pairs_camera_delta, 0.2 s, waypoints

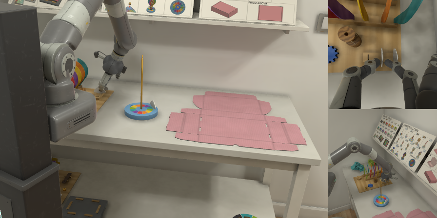R -297 -114 1709, -45 72 53, 21 -49 85, 11, tips 0 -18 176, 30 125 157, 0 16 178, -30 125 157. Base. Camera 666, 5 -91 -41

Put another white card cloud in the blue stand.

position x=+0 y=+11 z=+5 rotation rx=-0.4 ry=-0.1 rz=+0.2 grip=+1 thumb thumb_x=+0 thumb_y=+0 thumb_z=+0 index index_x=+0 index_y=+0 index_z=+0 middle middle_x=+0 middle_y=+0 middle_z=+0 ring ring_x=+0 ring_y=+0 ring_z=+0 | base forward=+0 left=+0 turn_left=+0.0
